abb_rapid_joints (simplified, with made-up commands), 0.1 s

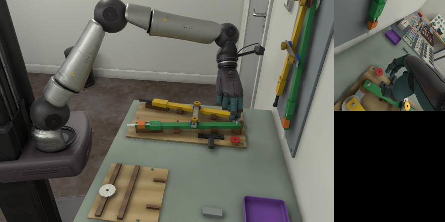R joints -21 40 -27 65 -20 82 98, 621 -55 97, 0 0 -100, -9 -100 0, 35, tips 15 22 124, 24 73 125, 6 72 125, -10 41 66, -21 39 59. Torso joints 492. Base. Camera 334 -785 593, 9 83 -54, 99 -12 -1
MoveAbsJ [-20.7,40.4,-26.6,64.6,-20.3,81.7,98.0], v10, fine, tool0;
g_MoveTo 34.8;
Set_thumb [15.1,22.5,124.3];
Set_index [23.5,72.8,125.3];
Set_middle [6.4,71.8,125.3];
Set_ring [-10.3,40.6,65.7];
Set_little [-21.2,38.7,59.2];
Set_torso [491.9];
Set_base [0.0,0.0,0.0];

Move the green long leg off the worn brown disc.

MoveAbsJ [-22.5,42.4,-26.5,66.4,-19.3,80.6,102.5], v200, fine, tool0;
g_MoveTo 34.2;
Set_thumb [15.1,21.5,124.3];
Set_index [23.5,70.8,125.3];
Set_middle [6.4,71.1,125.3];
Set_ring [-10.3,40.6,66.2];
Set_little [-20.8,38.7,59.8];
Set_base [-0.1,0.0,0.0];
